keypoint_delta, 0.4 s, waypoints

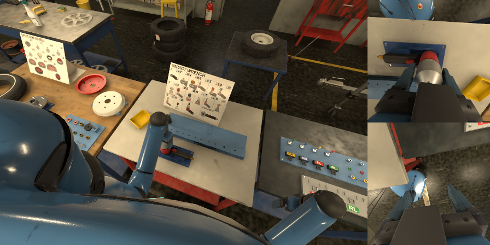R 446 747 53, 0 100 0, 94 0 -34, 94. L -101 768 373, 1 100 0, -88 0 47, 68. Base. Camera 1723, 1 83 55, 100 -1 0

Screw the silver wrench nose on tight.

R500500500499501500499501500 L500499500515500491483501508 B500500500
